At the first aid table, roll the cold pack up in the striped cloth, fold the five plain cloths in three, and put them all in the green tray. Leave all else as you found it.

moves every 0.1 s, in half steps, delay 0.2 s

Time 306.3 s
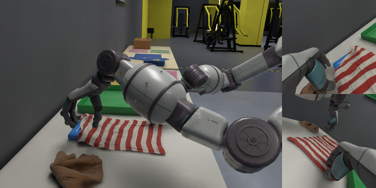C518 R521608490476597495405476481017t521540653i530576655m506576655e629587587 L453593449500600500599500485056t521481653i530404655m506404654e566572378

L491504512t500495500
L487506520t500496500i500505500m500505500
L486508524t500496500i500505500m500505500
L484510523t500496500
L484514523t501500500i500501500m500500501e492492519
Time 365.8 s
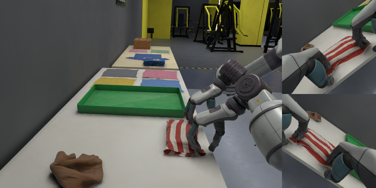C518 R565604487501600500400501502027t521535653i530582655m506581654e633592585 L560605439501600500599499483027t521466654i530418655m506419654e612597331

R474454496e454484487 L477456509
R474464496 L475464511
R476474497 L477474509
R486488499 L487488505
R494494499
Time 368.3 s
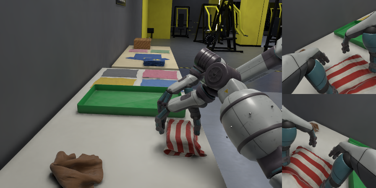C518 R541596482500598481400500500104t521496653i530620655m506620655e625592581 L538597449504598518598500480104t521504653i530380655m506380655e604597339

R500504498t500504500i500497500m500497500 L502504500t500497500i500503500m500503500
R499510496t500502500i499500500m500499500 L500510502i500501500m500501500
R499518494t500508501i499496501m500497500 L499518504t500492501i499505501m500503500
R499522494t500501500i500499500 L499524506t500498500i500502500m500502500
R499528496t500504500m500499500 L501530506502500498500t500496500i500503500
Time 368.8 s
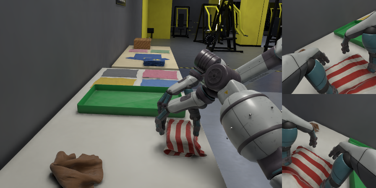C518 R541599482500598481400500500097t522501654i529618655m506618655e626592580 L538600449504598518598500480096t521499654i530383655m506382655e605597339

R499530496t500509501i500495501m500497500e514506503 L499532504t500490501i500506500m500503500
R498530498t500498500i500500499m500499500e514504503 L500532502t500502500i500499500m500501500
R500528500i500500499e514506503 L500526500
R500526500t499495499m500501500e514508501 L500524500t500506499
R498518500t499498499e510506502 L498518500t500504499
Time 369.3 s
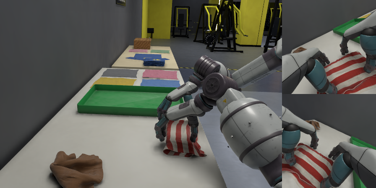C518 R541605481500598481400500500095t522501654i530615655m506616655e629594580 L538606450505598519598499480093t521498654i530385655m506384655e608600339

Lt500501500
hold
R500500500t500501500 Lt500499500
L500500500t500499500
hold
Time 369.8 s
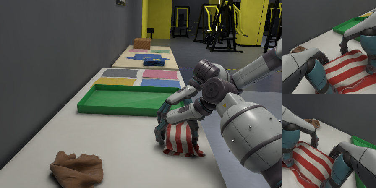C518 R541608481500598481400500500097t521499653i530616654m506616655e630595580 L538609450504598519598499480096t521501653i530384655m506384655e610600339

hold
Rt500505501i500496501m500497500 Lt500497500i500501500m500503500
Rt500507500i500494500m500495500 Lt500495500i500503500m500505500
Lm500505500
Rt500505500i500496500m500495500 Lt500496500i500503500m500505500
Rt500506500i500495500m500495500 Lt500496500i500503500m500505500
Rt500507500i500494500m500495500 Lt500496500m500505500
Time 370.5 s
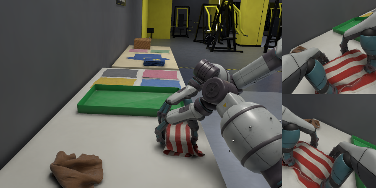C518 R541608481500598481400500500087t521504653i530611654m506612655e630595580 L538609450504598519598500480088t521496653i530386655m506389655e610600339

Rm500495500 Lt500496500i500503500m500505500
Rt500501500i500499500m500495500 Lt500495500i500503500m500505500
Rm500495500 Lm500505500
Rm500495500 Lt499500500i500503500m500501500
Rm500495499 Li500503500
Rm500495499 Lt500499500
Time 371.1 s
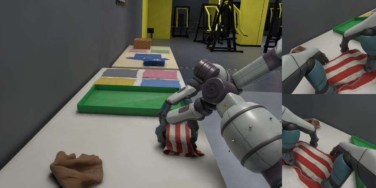C518 R541608481500598481400500500083t522503653i530609654m506604655e630595580 L538609450504598519598500480082t521495653i530392655m506393655e610600339

Rm500499499 Lt500499500i500503500
Rt500510501i500495501m500498500 Li500503500
Rt500518500i500490500m500495499 Li500504500
Rt501524500i500486500m500492499
hold
hold
Li500504500
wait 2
Lt500496501i500501500m500501500
Lt500488500i500506500m500504499
Lt501481500i500510500m500506499
Lt501478499i500513499m500507499
hold
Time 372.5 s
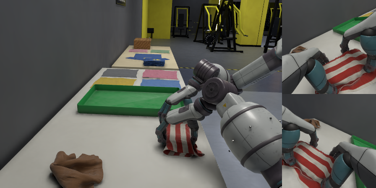C518 R541608481500598481400500500081t522505653i530607655m506605655e630595580 L538609450504598519598499480080t521494653i530393655m506393655e610600339

hold
Lm500508499
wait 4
R500492500 L500492500
R500484500 L500484502
R498472502 L498472502
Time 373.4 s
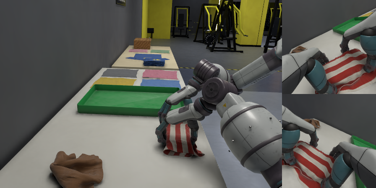C518 R541607481500598481400500500081t522505653i530607655m506605655e629595580 L538608450504598519598499480080t521493653i530393654m506394654e609600339

R496464501 L496464501
R492454500 L492456500
R487452501 L487452501
R481450502 L483450502
R477452503 L477448503
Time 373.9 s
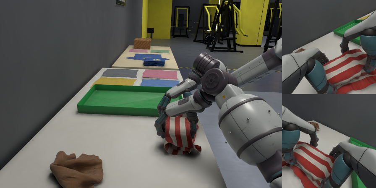C518 R539597481500598481400500500081t522505653i530607655m505605655e624592579 L536598450504598519598500480080t521493653i530393654m506394654e604598341

R470452503 L470450503
R466458505 L467456503500502500500e462474512
R462466504 L462466504e467476511
R460474503500500502500 L460474503
R460482503 L460480503
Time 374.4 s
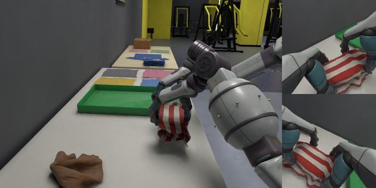C518 R531587482500598481400500500081t522505653i530607655m505605655e615588577 L529588451504598519598500480079t522493653i530393654m506394654e595592345

R462486504e479486495 L464486504
R469490503 L470490503
R477494503 L479496503
L489496502
hold
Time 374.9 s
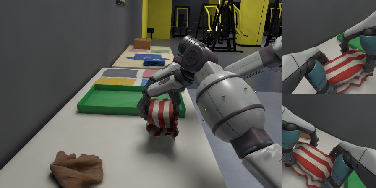C518 R522584483500598481400500500081t522505653i530607655m505605655e610585575 L519585452504598519598500480079t522493653i530393654m506394654e590590348

hold
hold
hold
hold
hold
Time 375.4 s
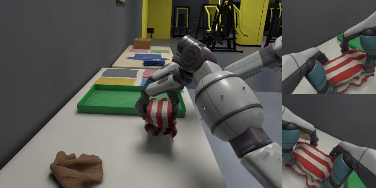C518 R522584483500598481400500501081t522505653i530607655m505605655e610585575 L519585452504598519598500480079t522493653i530393654m506394654e590590348

hold
hold
R500500500 L500500500
R500506500 L500506500
R500512500 L500512500
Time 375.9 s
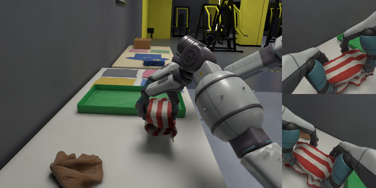C518 R522584483500598481400500501081t522505653i530607655m505605655e611585575 L519585452504598519598500480079t522493653i530393654m506394654e590590348

R500520500 L502520500
R500526500 L502526500
R502532498 L504532501
R504534499 L506534499
R513534499 L513534499
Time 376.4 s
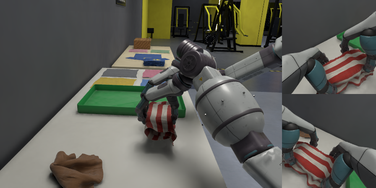C518 R522590483500598481400500501081t522505653i530607655m505605655e613587575 L520591452504598519598500480079t522493653i530393654m506394654e593592347

R521530499 L521532499500500500500
R530528497 L530528497
R534524495 L533524497
R536522496 L536522496e522508483
R534520495 L536520496e521506482
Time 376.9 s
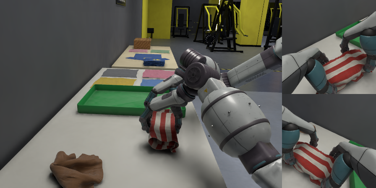C518 R528598482500598481400500501081t522505653i530607655m505605655e620591577 L525599451504598519598500480079t522493653i530393654m506394654e599596345

R536518496 L536518496
R536516496e522504511 L536516496
R538514496e522502511 L538514496
R538514496e523504509 L538514496
R538514496e523506509 L538516496
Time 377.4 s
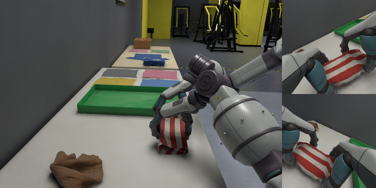C518 R538603481499598481400500501081t522505653i530607655m505605655e626593579 L535604450504598519598500480079t522493653i530393654m506394654e606599340

R538514496 L538516496
R533512497 L533512497
R528510496 L529512498
R521510497 L521510499
R515508497 L515508499
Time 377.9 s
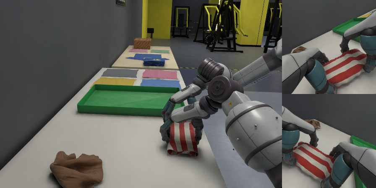C518 R546606480499598481400499501081t522505653i530607655m505605655e632595581 L543607450503598519598500480079t522493653i530393654m506394654e612601337

R506504499500500500500 L508506500
hold
R500502500 L500504500i500514500
hold
L500498500
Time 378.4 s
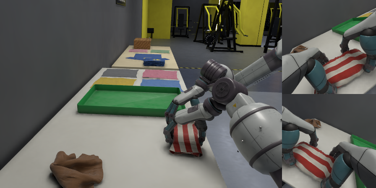C518 R548607480500598481400500501081t522505653i530607655m505605655e633596581 L545608449504598519598500480080t522493653i530393654m506393654e613601337

hold
hold
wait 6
Ri499488500m501493499
Rt500514501i499494501m501498500 Lt500487501i500507501m500503500
R500502500t499500501i500506501m500509500 Lt500502501i500495501m500492500
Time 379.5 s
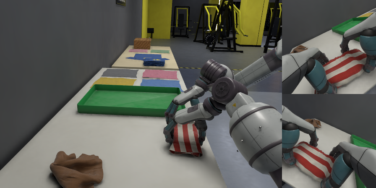C518 R548607480500598481400500501081t522505653i530607655m505605655e633596581 L545608449504598519598500480079t522493653i530393655m506393654e613601337

Rt499490500i500513500m500516500 Lt500512500i500487500m500485500
Rt499487500i500514499m500516500 Lt500515499i500486499m500485500
Rt500488499 Lt500511499m500491500
Rt500496499i500503499m500503499 Li500497500
hold
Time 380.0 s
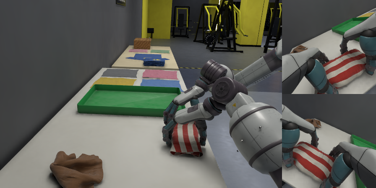C518 R548608480500598481400500501110t521493653i530623655m506623655e633596582 L545608449504598519598500480109t522507653i530377655m506377655e613601337

Rt500501500
Lt500499500
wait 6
R500492500 L500494500
R500482500 L500488500
R500468500 L500474500
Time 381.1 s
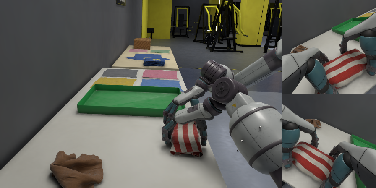C518 R548607480499598481400500501109t521493653i530623654m506623654e633596582 L545608449504598519598500480108t522506653i530378655m506377655e612601337

R500460500 L500462500
R500456500 L500454500
R500458500 L500456500498500500500
R500464500 L500466500
R500474500 L500474500
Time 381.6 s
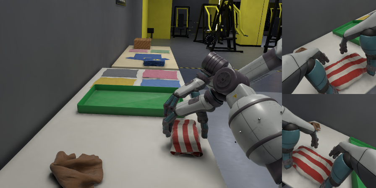C518 R548597480499598481400499501109t521493653i530623654m506623654e628594581 L545599449504598519598500480108t522506653i530378655m506377655e608599338

R500488500
L500494500
L500500500
hold
R498498500t500502500i500497500m500497500 L498500498t500498500m500501500
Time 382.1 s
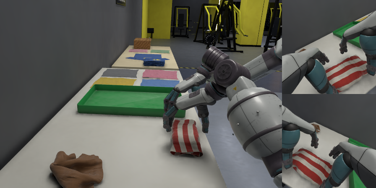C518 R548594480499598481400500501109t521493653i530623654m506623654e626593580 L545595449504598518598500480108t522506653i530378655m506377655e605598340

R493494496502500500500t500505500i500493500m500494500 L494496490500500502500t500494500i500504500m500505500
R484492490504500501500t500508500i500491501m500491501 L488490479497498503500t500491500i500507500m500508500
R471486483505498503500t500510500i500490501m500490501 L480484463497498503500t499490500i500509500m500510500
R460482478505498503500t500510500i500490500m500489500 L472478451495496505500t499489500i500509500m500511500
R450478474507498506500t500511500i500490500m500489500 L463474438494496507500t500489500i500510500m500511500
R444480469509498506500t500511500i500491500m500489500e441484464 L460474433492496506500t500489500i500509500m500511500e502462453
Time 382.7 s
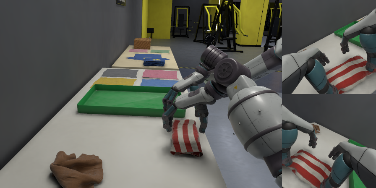C518 R542591478498599484400498500085t521505653i530609655m506610655e619592576 L541592442501599516598502482085t521494653i530388655m506389655e606595335

R438482467509498506500t500510500i500491500m500489500 L456478431492496506500t500490500i500509500m500511500
R436486467509498506500t500509500i500490500m500489500 L454484432492496508500t500490500i500509500m500511500
R434494464507496506500t500509500i500489500m500489500 L452494432494496507500t500491500i500510500m500511500
R432496464505494507500t500509500i500489500m500489500 L452496434496498507500t500491500i500511500m500511500
R432498464505492507500t500509500i500489500m500489500 L452500434497500505500t500491500i500511500m500511500
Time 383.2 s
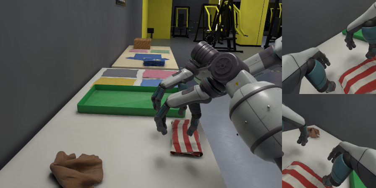C518 R528587471494599491400494498056t521519653i530596655m506594655e605588565 L531587426495599510599507485056t521480653i530401655m506404655e608586324

R430500464503492507500t500510500i500489500m500489500 L449500435496502507500t500491500i500511500m500511500
R427500461503492507500t500510500i500493500m500494500e463484465 L447500435496502507500t500490500i500511500
R427502461503492507500t500511500i500493500m500494500 L447500437497502505500t500490500m500506500
R425500458503492507500t500502499i500496499m500498499 L447500437497502505500t500496500i500507500m500504500
R423500458503494507500t501507498i500491498m500495499 L446500438499502506500t500497500
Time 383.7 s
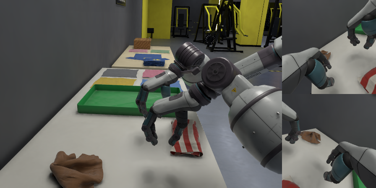C518 R510587461490599494401490491027t521533654i529580655m506579655e594584555 L517587409490599507598511484026t521466653i530419655m506420655e613580315

R422500457502494509500t500502500i500499500m500499500 L444498438498502508500t500498499i500504499m500502499e510476476
R422500457502492509500t500502500i500499500 L444500440496502507500t500498500i500501500
R427502461503492507500t500507498i500496499m500498499 L447500445497502505500i500500499
R434498464503494507500t500501500i500501500m500501500e470476462 L453500454499500506500i500499500
R449500472501496504500 L465500465499500506500
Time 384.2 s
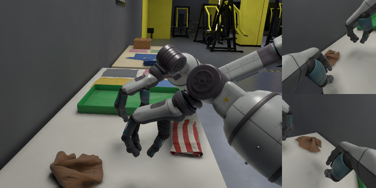C518 R489587450486599496402485484016t522539653i529575654m506576654e584580543 L503587393485599504597515481016t522461653i530424655m506424654e614575310

R463500481 L477500476
R481502492500498502500 L489498487
hold
hold
hold
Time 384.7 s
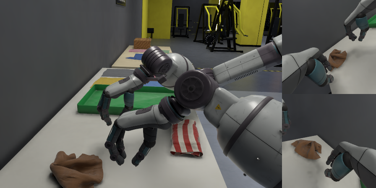C518 R479587445484599497403484480016t521540653i530576654m506577654e581577537 L495587387483598504597517481016t522460653i530424655m506424654e614574309

R497500497500496500500t500497500i500503500m500502500 L494502501t500501500i500499500m500498501
R491500496500492500500t500494500i500507500m500506500 L485504501500498498500t500505500i500495500m500495501
R483500494500486498500t500491500i500510500m500509500 L477506503499494496500t500508500i500492500m500491500
R477502493501480496500t500492500i500509500m500509500 L470506503499492496500t500509500i500491500m500491500
R472504487501474496500m500505500 L464510504499490496500t500507500
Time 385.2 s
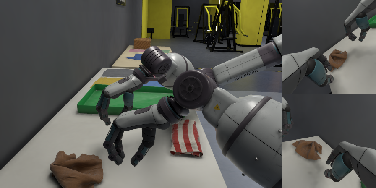C518 R478587444484599497405484475027t521534653i530582654m506582654e580576537 L493588387484599503597516482025t521465653i530419655m506419655e612575311

R470508487501472496500t500497500 L461512501499490496500m500497500
R469510485501472496500 L461514501499490494500
R469510485501470496500 L463514502499490494500
R471512481501470494500 L464516504499488496500
R471512481501470494500 L466518505499488496500
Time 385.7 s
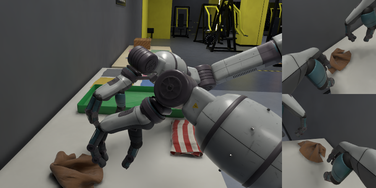C518 R470589441490599495413488452038t521529653i530587654m506587654e576571534 L484591387489599502599511491038t521471653i530413655m506413654e603577319

R473514482503472497500 L467518501499490496500
R474516480503472497500 L467520499499490494500
R476518478503470497500 L469520501499488494500
R477524476503470497500 L471522502499488496500
R477528476505472497500 L473526500499490496500
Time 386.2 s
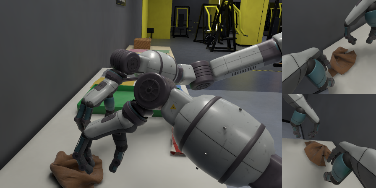C518 R464593436495600495429494430038t521529653i530587654m506587654e571565525 L475596388494600500600506501038t521471653i530413655m506413654e596578327

R477532474505472497500 L473526500499490496500
R479532475505474497500 L476526499499490496500
R482530479503478497500 L482526500501492496500
R487522485502482498500 L488520499500494498500
R492516490502488500500 L492512498500496498500
